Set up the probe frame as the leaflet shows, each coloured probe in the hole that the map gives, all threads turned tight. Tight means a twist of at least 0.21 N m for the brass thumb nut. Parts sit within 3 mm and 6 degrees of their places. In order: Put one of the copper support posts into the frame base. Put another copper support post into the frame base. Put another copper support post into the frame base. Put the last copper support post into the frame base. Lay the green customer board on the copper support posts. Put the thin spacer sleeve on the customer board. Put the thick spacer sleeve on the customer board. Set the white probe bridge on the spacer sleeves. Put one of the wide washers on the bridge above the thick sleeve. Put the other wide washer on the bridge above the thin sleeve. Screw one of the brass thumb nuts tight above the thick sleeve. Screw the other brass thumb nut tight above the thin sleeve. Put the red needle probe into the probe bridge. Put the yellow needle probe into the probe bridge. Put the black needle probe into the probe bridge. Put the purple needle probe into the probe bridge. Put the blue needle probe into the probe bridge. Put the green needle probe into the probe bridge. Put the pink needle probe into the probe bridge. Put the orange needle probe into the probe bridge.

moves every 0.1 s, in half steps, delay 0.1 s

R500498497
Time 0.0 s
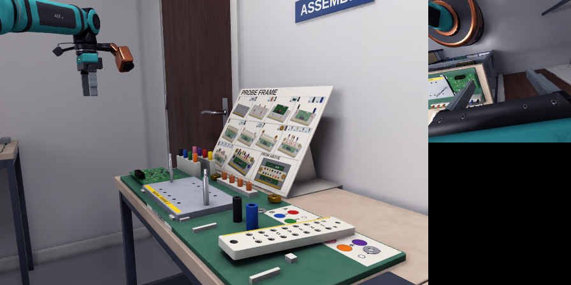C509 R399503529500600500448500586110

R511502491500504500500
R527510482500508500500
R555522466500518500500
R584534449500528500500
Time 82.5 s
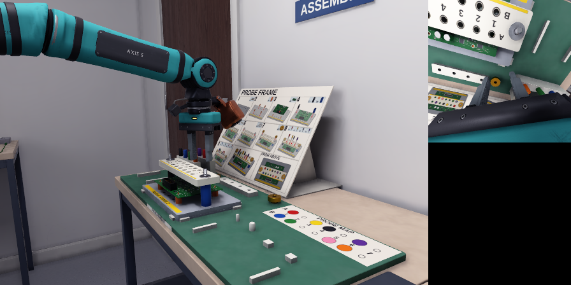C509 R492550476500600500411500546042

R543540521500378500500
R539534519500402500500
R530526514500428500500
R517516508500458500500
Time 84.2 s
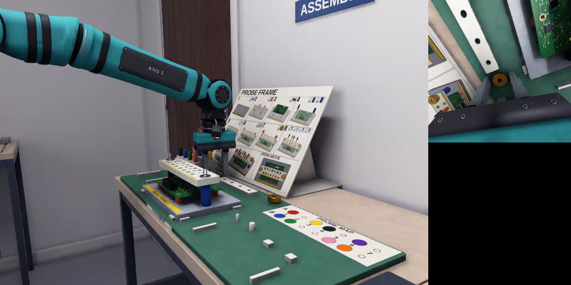C509 R500564480500600500405500470042

hold
R499498499500500500460
R499498499500500500460
R499498499500500500468
hold
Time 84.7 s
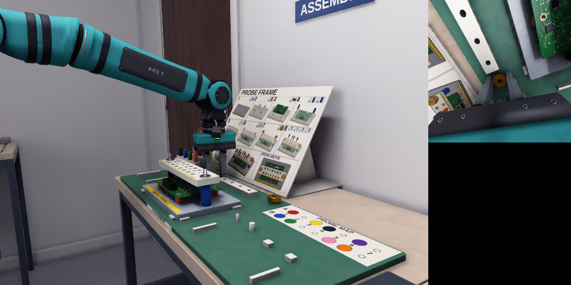C509 R500564480500600500405500470029

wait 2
R499482499
R498462496500498500500
R496440475500490500500
R493426448500478500500
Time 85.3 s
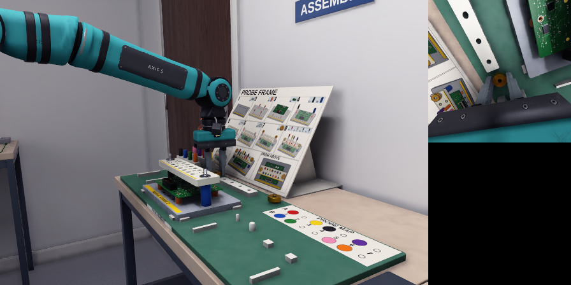C509 R500560479500600500405500469029

R490426416500460500500
R489432390500444500500
R487442377499428501500
R487446369499418501500
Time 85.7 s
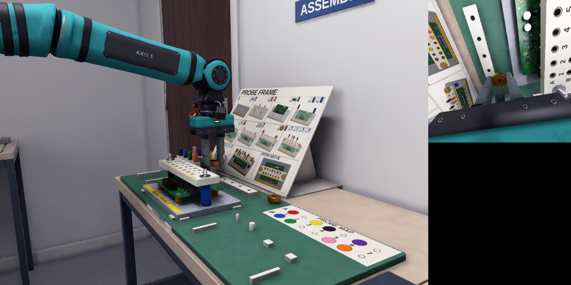C509 R499549464500600501417501444029

R485450368497412500500
R485454365499410499500
R486460363499410499500
R486466363497412500500
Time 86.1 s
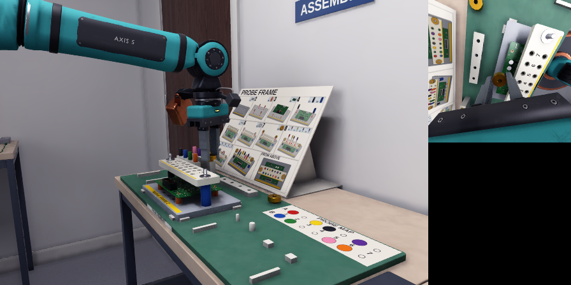C509 R497542446500600501448501415029

R487476372497420500500
R486484382497434500500
R490494407497452500500
R492498431497468500500
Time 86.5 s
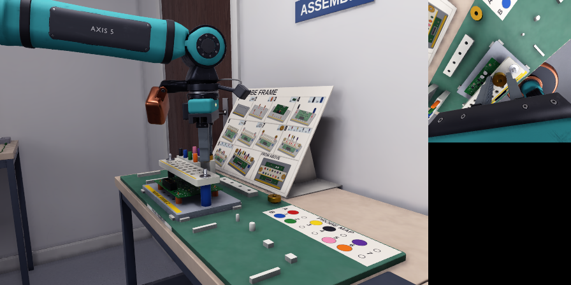C509 R495539426500600501488501401029

R495500461
hold
R498498493500498500500
R497498497
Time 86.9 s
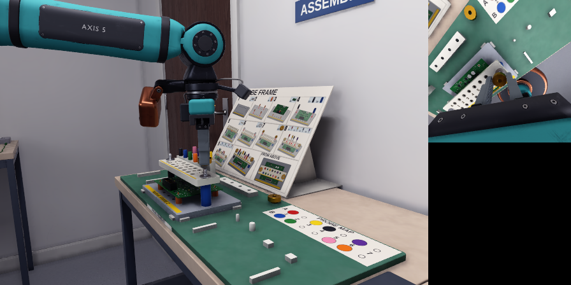C509 R495539419500600500499500400029

hold
hold
hold
R499508499
R499516499
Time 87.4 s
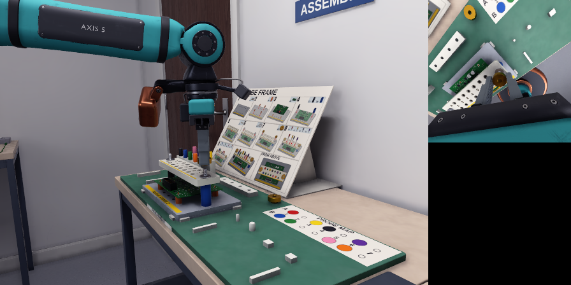C509 R495539419500600500499500400029

R497524500
R497526500
hold
R499510499
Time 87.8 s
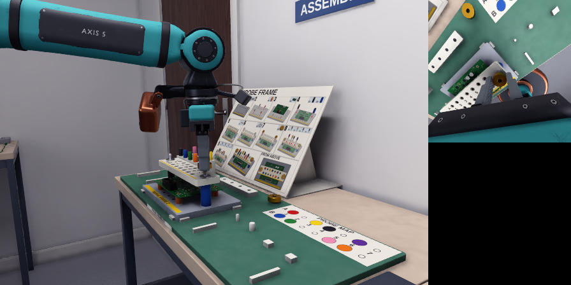C509 R495542419500600500499500400029

hold
hold
R499500499500544500500
R499500499500590500500
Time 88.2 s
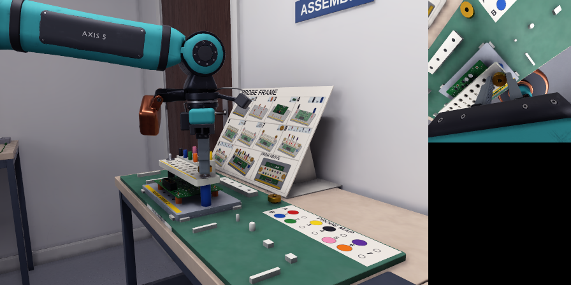C509 R495543419500600500499500400029

R499500499500628500500
R499500499500642500500
R499500499500646500500
R499500499500646500500
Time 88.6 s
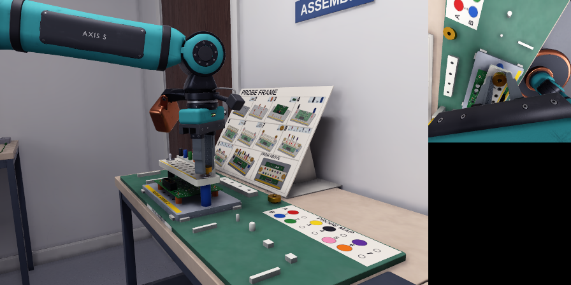C509 R495543419500600500445500416029

R499500499500646500500
R499500499500648500500
R499500499500648500500
R499500499500648500500
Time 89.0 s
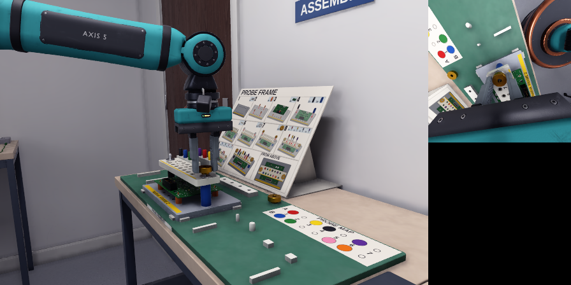C509 R495543419500600500402500482029

R499500499500648500500
R499500499500648500500
R499500499500648500500
R499500499500646500500
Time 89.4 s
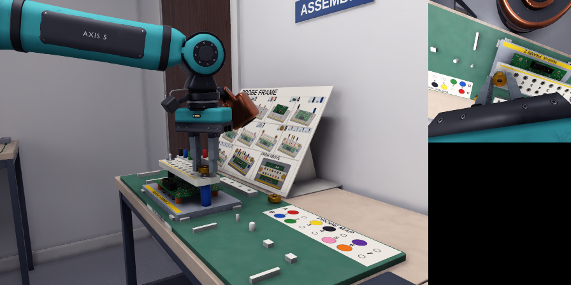C509 R495543419500600500426500567029

R499500499500646500500
R499500499500646500500
R499500499500648500500
R499500499500648500500
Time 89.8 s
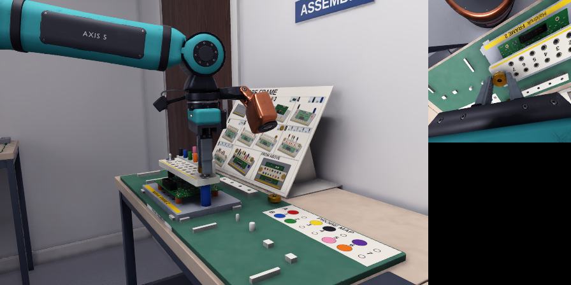C509 R495543419500600500488500599029

R497500500500648500500
R497500500500646500500
R497500500500646500500
R497500500500646500500
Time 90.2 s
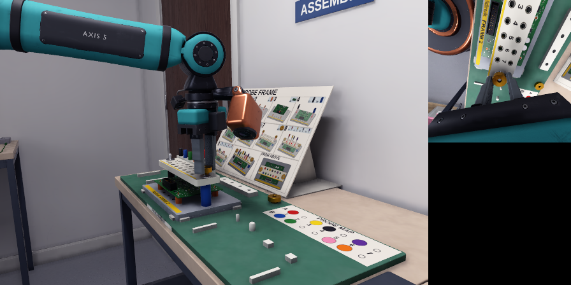C509 R495543419500600500564500577029

R497500500500646500500
R497500500500646500500
R497500500500648500500
R497500500500648500500
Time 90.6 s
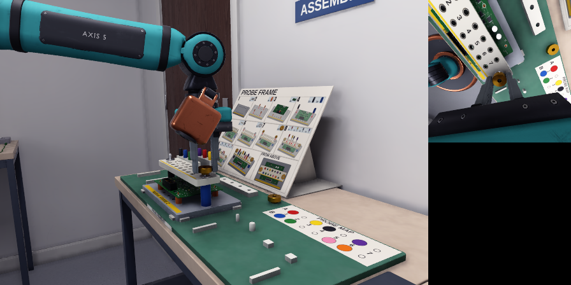C509 R495543419500600500600500496029

R497500500500648500500
R497500500500646500500
R497500500500626500500
R499500499500582500500
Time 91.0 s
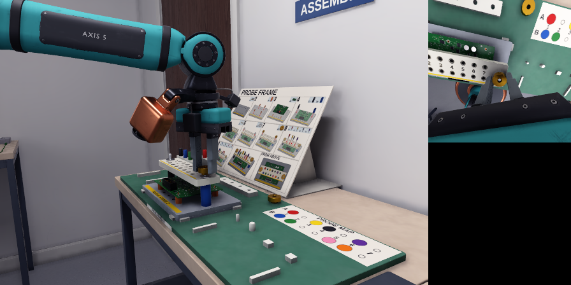C509 R495544419500600500573500431029

R499500499500542500500
hold
hold
hold
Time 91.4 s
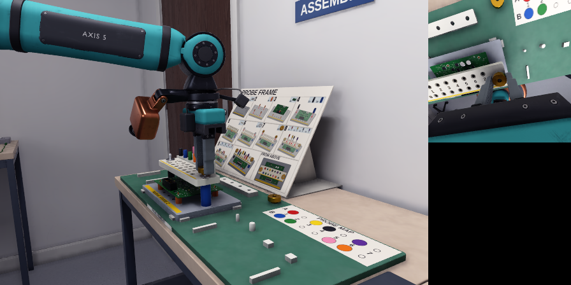C509 R495544419500600500543500410029

R499500499500454500510
R499500499500408500509
R499498499500370500500
R497498500499358499500
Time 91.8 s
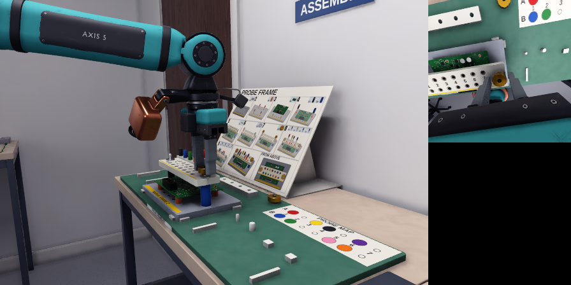C509 R495544419500600500566500425038

R497496500499354499500
R497498500499354499500
R499498501500354500500
R499498501500354500500
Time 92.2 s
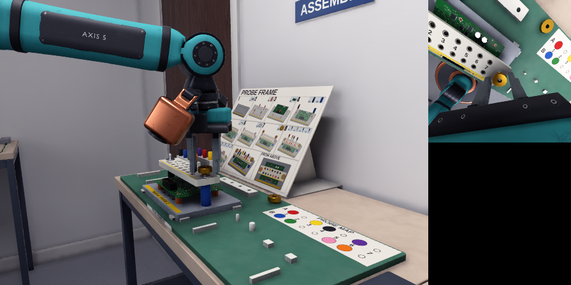C509 R495544419500600500600500496038

R499498499500354500500
R499498499500352500500
R499498499500352500500
R497498500501354499500
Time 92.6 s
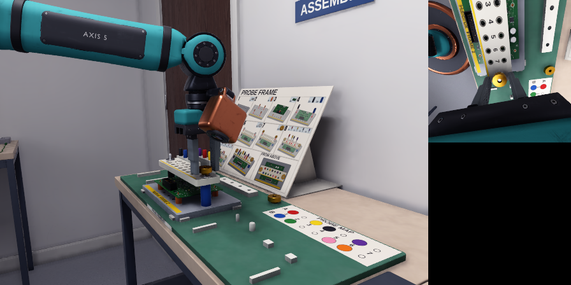C509 R495544419499600500578500562038

R497498500501354499500
R497496500501354499500
R499498499500354500500
R499498499500354500500
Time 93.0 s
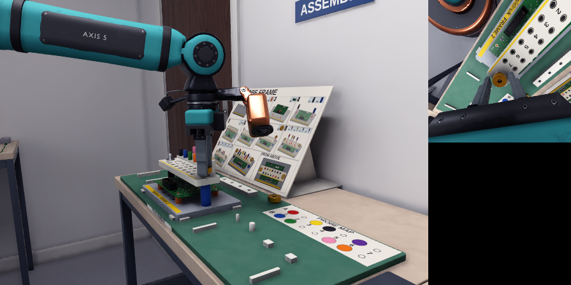C509 R495544419500600500498500600038

R499498499500354500500
R499498499501352499500
R497498500501352499500
R497498500500354500500
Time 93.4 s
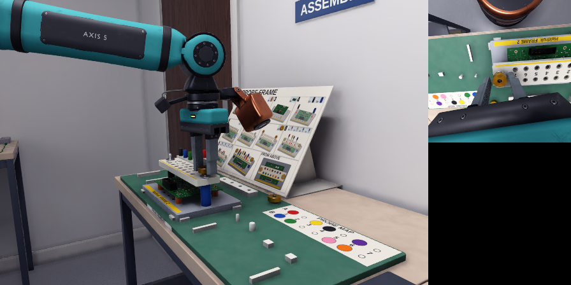C509 R495544419500600500433500574038

R497498500500354500500
R499498499500354500500
R499498499500354500500
R499498499500354500500
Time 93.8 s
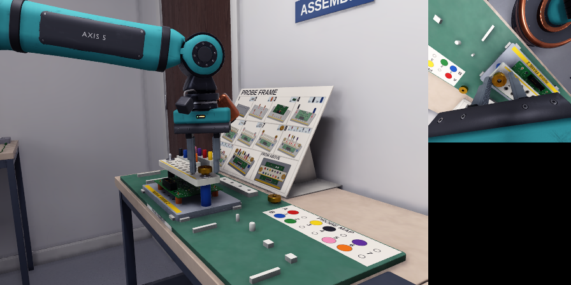C509 R495544419500600500400500502038

R499498499499356501500
R499498499499390501500
R499498499499436501462
R499498501500508500500
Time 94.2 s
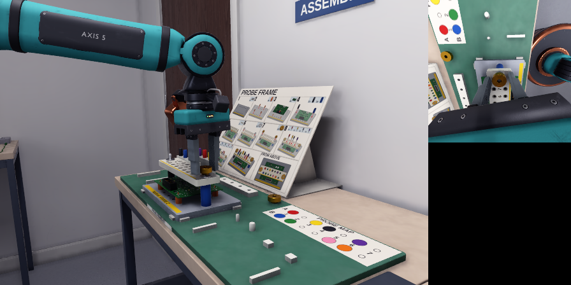C509 R495544419500600500431500427038

R499498501500572500500
R497498500500618500500
R497498500500638500500
R497498500501646499500
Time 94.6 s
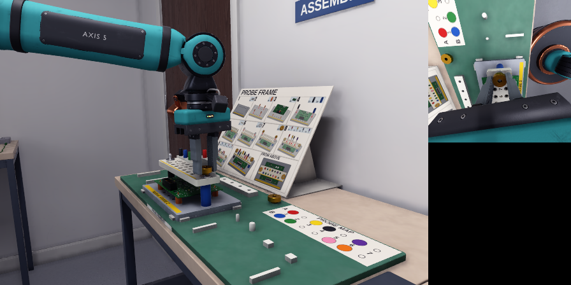C509 R495544419500600500415500448027

R497498500501646499500
R497498500501646499500
R497498500501646499500
R497498500501648499500
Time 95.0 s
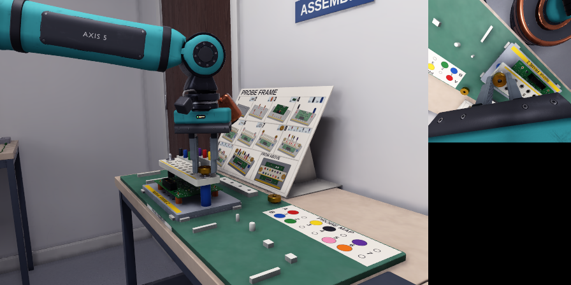C509 R495544419500600500403500526027

R499498499501648499500
R499498499501646499500
R499498499500646500500
R499498499500646500500
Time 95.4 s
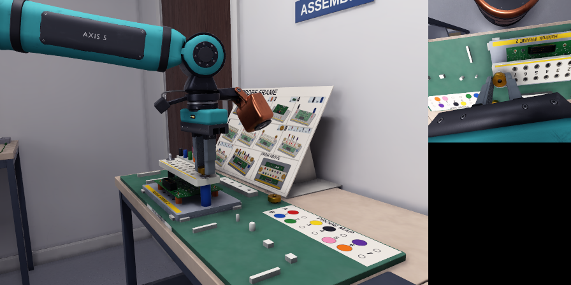C509 R495544419500600500462500592027

R499498499500648500500
R499498499500648500500
R499498499500646500500
R499498499500646500500
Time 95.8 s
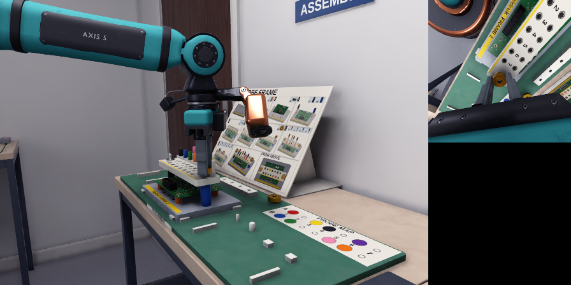C509 R495544419500600500542500591027

R499498499500646500500
R499498499500648500500
R499498499500648500500
R499498499500646500500
